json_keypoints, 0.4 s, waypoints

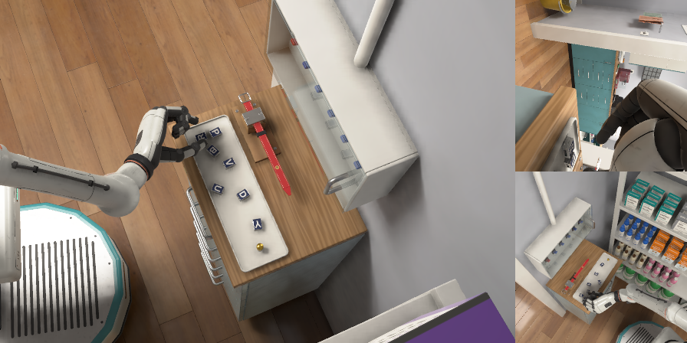R 645 157 60, 84 20 -51, -21 98 4, 22, tips 22 36 176, 22 97 178, 9 62 105, -14 57 94, -31 55 85. Base. Camera 652 -423 1361, 9 33 -94, 99 -16 4
{"arm": {"points": [544.3, 132.8, 121.0, 649.2, 136.2, 59.1, 640.2, 177.6, 60.6], "thumb": [21.7, 35.7, 176.4], "index": [21.6, 97.3, 177.9], "middle": [8.9, 61.5, 105.3], "ring": [-14.1, 57.0, 93.8], "little": [-30.6, 55.4, 84.7]}, "base": [0.0, 0.0, 0.000]}

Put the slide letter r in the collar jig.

{"arm": {"points": [544.9, 131.7, 96.4, 648.8, 139.7, 34.6, 641.2, 173.6, 35.8], "thumb": [21.8, 41.4, 176.4], "index": [21.8, 89.5, 178.0], "middle": [8.7, 61.5, 105.2], "ring": [-14.1, 57.1, 93.7], "little": [-30.2, 55.4, 85.2]}, "base": [0.1, -0.2, 0.000]}
